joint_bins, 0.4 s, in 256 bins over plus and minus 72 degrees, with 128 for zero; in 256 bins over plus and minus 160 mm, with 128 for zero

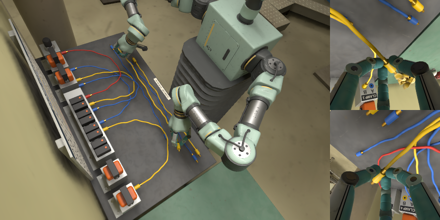R joints 84 57 -97 132 112 -134 96, 403 -348 115, 18 -43 -88, 88 47 -5, 8, tips 0 -18 149, 7 6 148, -7 7 147. L joints 86 34 -100 127 125 -141 116, 417 225 114, 19 44 -88, -86 51 6, 9, tips 0 16 149, 8 -7 147, -7 -9 147. Torso joints 415. Base. Camera 732 379 962, -36 -33 -87, -83 53 15

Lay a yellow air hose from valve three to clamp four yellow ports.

110 133 152 112 102 150 64 0 128 128 128 128 128 128 128 128 128 120 113 140 108 115 129 92 0 128 128 128 128 128 128 128 128 128 128 128 128 128
